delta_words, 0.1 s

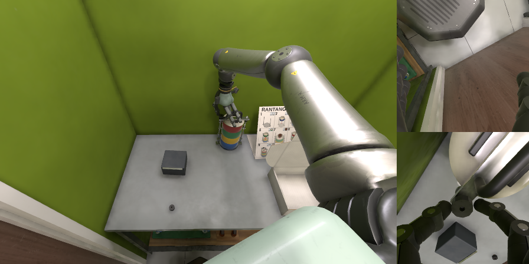R 122 548 653, 0 100 0, 68 0 -73, 25, tips 0 -22 145, 23 102 130, 0 21 147, -23 101 130. L -225 787 -62, 9 98 -20, -52 -12 -85, 126, tips 0 76 145, 23 -74 147, 0 -74 147, -23 -74 147. Base. Head -24 46. Camera 1602, 0 72 70, 100 0 0

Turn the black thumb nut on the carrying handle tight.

R right 0 tipaway 0 close 16t500502500i500500500m500496498r500500500 L right 0 B500500500 E500500
